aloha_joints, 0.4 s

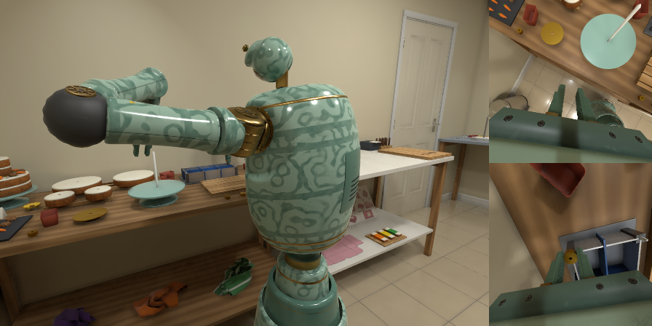R joints 89 32 -72 38 111 -110 160, 645 -394 922, 1 1 -100, -86 51 -1, 24. L joints 125 75 -89 134 129 -112 81, 412 304 1107, 40 0 -92, -24 -97 -10, 22. Torso joints 293. Base. Camera -253 689 1222, 57 -79 -22, -82 -57 -3
[2.173, 1.313, -1.547, 2.341, 2.259, -1.962, 1.411, 0.20, 1.555, 0.567, -1.250, 0.658, 1.931, -1.922, 2.793, 0.22, 0.293, 0.000, 0.000, 0.000]

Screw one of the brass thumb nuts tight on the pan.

[2.171, 1.314, -1.547, 2.341, 2.256, -1.960, 1.409, 0.20, 1.565, 0.555, -1.276, 0.632, 1.950, -1.913, 2.467, 0.32, 0.294, 0.000, 0.000, 0.000]
